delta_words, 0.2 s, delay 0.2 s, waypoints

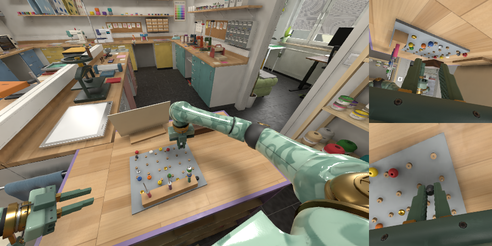R -15 484 390, 0 100 0, 98 0 21, 13. L -313 440 147, 63 57 53, -64 1 77, 30. Base. Head -25 41. Camera 551, 0 65 76, 100 0 0

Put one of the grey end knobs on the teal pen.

R right 11 up 62 near 55 ccw 27 close 13 L up 1 cw 1 B500501500
